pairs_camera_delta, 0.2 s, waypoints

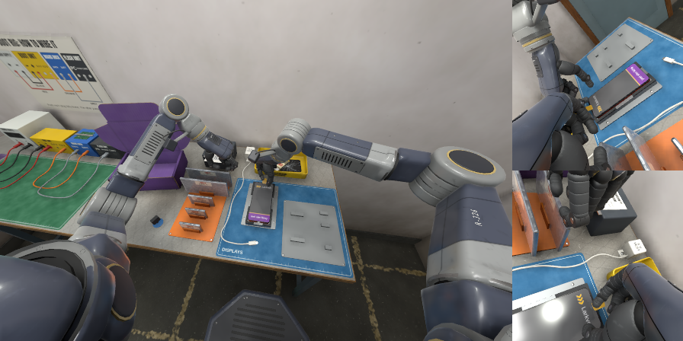R 33 34 615, 4 81 58, -50 -49 72, 13, tips 15 26 124, 16 64 124, 6 43 74, -10 40 66, -21 39 59. L -113 -2 591, 0 67 74, -99 -12 11, 9, tips 17 -30 106, 17 -64 108, 6 -44 74, -10 -40 66, -21 -39 59. Base. Camera 554, 0 -67 -74

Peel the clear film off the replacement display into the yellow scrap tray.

R: position x=+1 y=-6 z=+7 rotation rx=-1.8 ry=+7.0 rz=+5.8 grip=+4 thumb thumb_x=-1 thumb_y=-1 thumb_z=+1 index index_x=-1 index_y=+5 index_z=+1 middle middle_x=+0 middle_y=+0 middle_z=+0 ring ring_x=+0 ring_y=+0 ring_z=+0 little little_x=+0 little_y=+0 little_z=+1 | L: position x=+0 y=+0 z=+0 grip=-1 thumb thumb_x=+0 thumb_y=+0 thumb_z=+0 index index_x=+0 index_y=+1 index_z=+0 middle middle_x=+0 middle_y=+0 middle_z=+0 ring ring_x=+0 ring_y=+1 ring_z=+0 little little_x=+0 little_y=+0 little_z=+0 | base forward=+0 left=+0 turn_left=+0.0
